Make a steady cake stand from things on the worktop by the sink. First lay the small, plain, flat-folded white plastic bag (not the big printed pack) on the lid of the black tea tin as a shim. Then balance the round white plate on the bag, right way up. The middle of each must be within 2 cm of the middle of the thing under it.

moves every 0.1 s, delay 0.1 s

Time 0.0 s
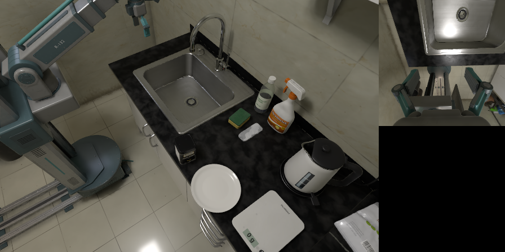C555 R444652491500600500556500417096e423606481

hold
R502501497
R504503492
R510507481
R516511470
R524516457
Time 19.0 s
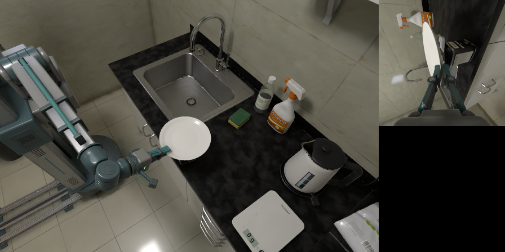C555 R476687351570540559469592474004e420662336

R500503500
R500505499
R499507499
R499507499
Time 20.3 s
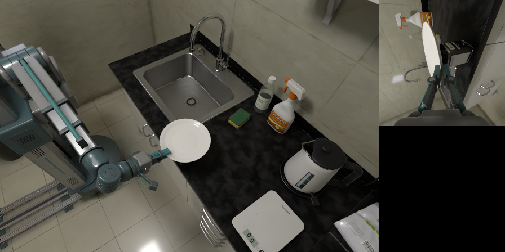C555 R476691351571539559470592475004e419666336

hold
hold
hold
hold
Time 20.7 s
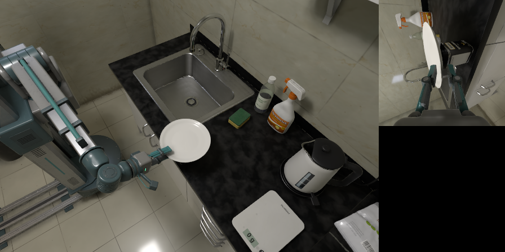C555 R476691351571539559470592475024e419666336

R498500499
R496499497
R491498493
R487497489500500500511
R481495485
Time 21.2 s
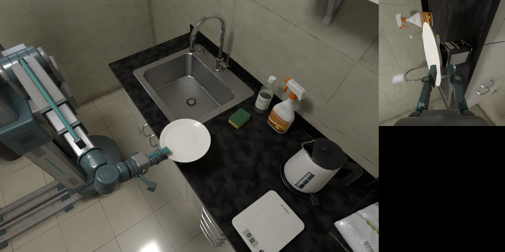C555 R474690349571539559470592475024e418666335

R477493481500500500529
R472490477
R470488475500500500524
R473488477
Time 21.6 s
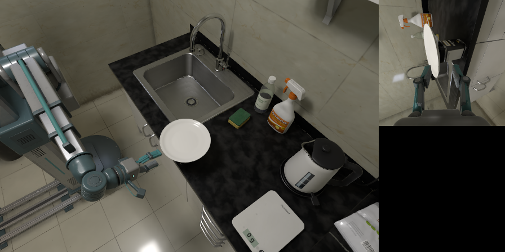C555 R466687342571539559470592475055e412664330

R479491483
R488494490
R494497495
hold
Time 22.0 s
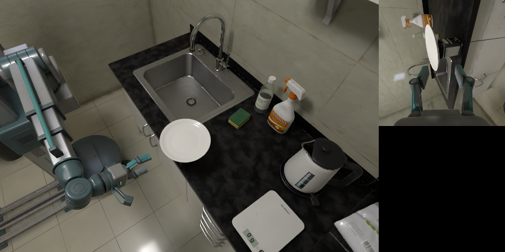C555 R459684337571539559470592475060e405661324

hold
hold
hold
hold
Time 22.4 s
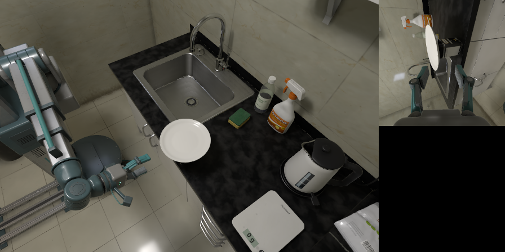C555 R459684336571539559470592475060e405661323

hold
hold
hold
hold
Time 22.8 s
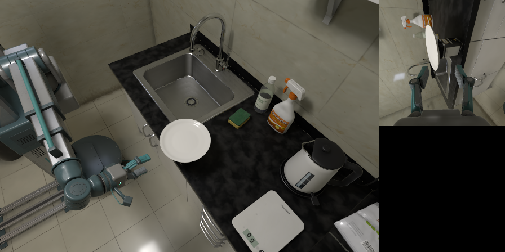C555 R459684336571539559470592475060e405661323

done
